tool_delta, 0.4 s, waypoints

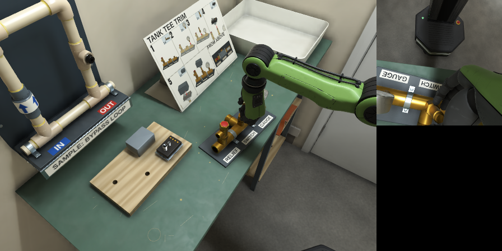R 172 652 613, -27 79 55, 36 61 -71, 32, tips 15 24 125, 24 70 125, 6 70 126, -10 40 66. Base. Camera 773, -1 77 64, 100 1 0

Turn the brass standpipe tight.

R501499501500499499499t500500500i500500500m500500500r500500500
